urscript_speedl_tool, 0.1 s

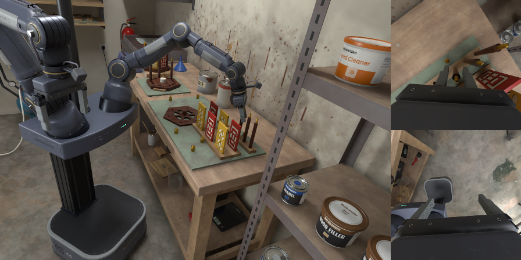R -322 359 613, 0 100 0, -46 0 -89, 110. L 280 533 1043, 33 94 -9, -27 0 -96, 34. Base. Camera 1546, 5 51 86, 100 -10 0

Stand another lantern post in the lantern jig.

speedl(in_tool([0.000, 0.000, 0.000, 0.00, 0.00, 0.00]), a=5) # right
rq_move(0) # right
speedl(in_tool([0.000, 0.000, 0.000, 0.00, 0.00, 0.00]), a=5) # left
rq_move(255) # left
set_base([0.000, 0.000, 0.00])
